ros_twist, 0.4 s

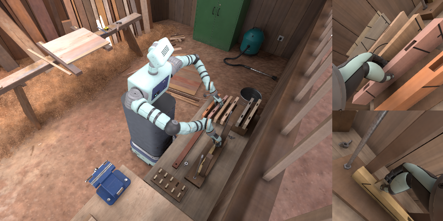R 609 7 110, 4 -4 -100, 100 5 4, 6, tips 13 31 104, 17 49 105, 3 49 105. L 445 387 63, 13 0 -99, -99 1 -13, 17, tips 12 -34 104, 18 -63 105, 3 -64 106. Base. Camera 710 -736 1286, -38 51 -77, 80 60 0

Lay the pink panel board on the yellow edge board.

right_twist: {linear: {x: -0.002, y: -0.001, z: -0.041}, angular: {x: 0.00, y: 0.00, z: 0.00}}
right_gripper: {position: 0.000}
right_thumb: {thumb_x: 0.000, thumb_y: 0.000, thumb_z: 0.000}
right_index: {index_x: 0.000, index_y: 0.000, index_z: 0.000}
right_middle: {middle_x: 0.000, middle_y: 0.000, middle_z: 0.000}
left_twist: {linear: {x: 0.000, y: 0.000, z: 0.000}, angular: {x: 0.00, y: 0.00, z: 0.00}}
left_gripper: {position: 0.002}
left_thumb: {thumb_x: 0.000, thumb_y: 0.000, thumb_z: 0.000}
left_index: {index_x: 0.000, index_y: 0.000, index_z: 0.000}
left_middle: {middle_x: 0.000, middle_y: 0.000, middle_z: 0.000}
cmd_vel: {linear: {x: 0.000, y: 0.000}, angular: {z: 0.000}}
